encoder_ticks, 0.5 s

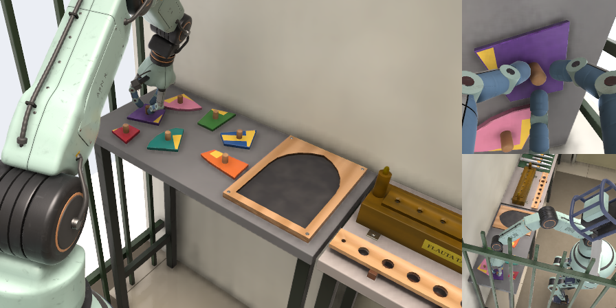R joints -25 38 80 17 49 -56, 494 322 37, -5 30 -95, 37 89 26, 23, tips 0 -18 147, 17 10 146, -18 11 146. Torso joints 193. Base. Camera -252 -459 678, 67 45 -60, 59 -80 6
1764,2484,2962,2244,2600,1416,23,0,-18,147,17,10,146,-18,11,146,193,0,0,2048

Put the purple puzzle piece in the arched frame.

1764,2490,2963,2246,2591,1412,0,0,-8,145,9,5,145,-10,6,144,193,0,0,2048
